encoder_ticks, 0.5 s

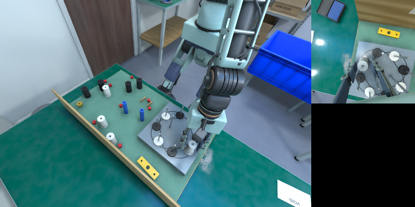R joints -22 46 6 104 -12 19 10, 515 241 91, 17 9 -98, 44 -90 -1, 45. Torso joints 308. Base. Camera 760 233 589, -49 -34 -80, -63 77 6
1802,2577,2115,3232,1914,2260,2159,45,308,0,0,2048

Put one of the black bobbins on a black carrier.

1831,2475,2143,3251,1929,2343,2137,45,308,0,0,2048
